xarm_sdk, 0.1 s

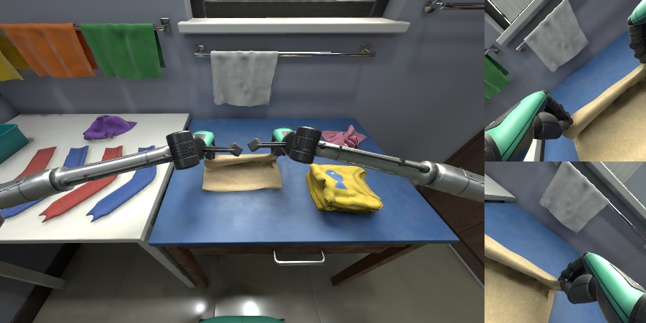R 606 -112 826, 25 1 -97, 97 0 25, 0, tips 16 49 120, 22 57 126, 3 51 124, -13 48 122, -28 50 109. L 587 101 829, 25 0 -97, -97 -1 -25, 0, tips 13 -48 123, 22 -50 125, 3 -51 126, -13 -47 122, -28 -49 109. Base. Head 0 33. Camera 182 0 1219, 70 0 -71, 0 -100 0
right.set_servo_cartesian([606.0, -112.5, 825.9, 165.4, -0.7, 90.1])
right.set_gripper_position(0)
right.move_thumb(16.3, 49.4, 120.4)
right.move_index(22.4, 57.1, 126.4)
right.move_middle(3.4, 50.7, 123.9)
right.move_ring(-12.9, 48.0, 121.8)
right.move_little(-27.8, 50.1, 109.2)
left.set_servo_cartesian([587.2, 101.3, 829.5, -165.4, 0.1, -89.6])
left.set_gripper_position(0)
left.move_thumb(12.9, -47.9, 122.9)
left.move_index(21.6, -50.1, 125.4)
left.move_middle(3.3, -50.7, 125.5)
left.move_ring(-12.6, -46.9, 121.8)
left.move_little(-27.8, -49.0, 109.4)
base.move(0.0, 0.0, 0.0)
head.move(-0.1, 33.1)

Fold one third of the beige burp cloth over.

right.set_servo_cartesian([590.8, -113.5, 815.6, 163.4, -0.6, 90.2])
right.move_thumb(20.0, 73.8, 105.6)
right.move_index(19.4, 34.1, 115.5)
right.move_middle(4.7, 43.6, 119.7)
right.move_ring(-12.9, 47.9, 121.8)
left.set_servo_cartesian([569.9, 101.3, 818.1, -163.9, 0.1, -89.6])
left.move_thumb(20.7, -80.4, 103.1)
left.move_index(19.3, -30.2, 115.5)
left.move_middle(4.8, -40.3, 119.8)
left.move_ring(-12.6, -47.2, 121.8)
left.move_little(-27.7, -49.2, 109.4)
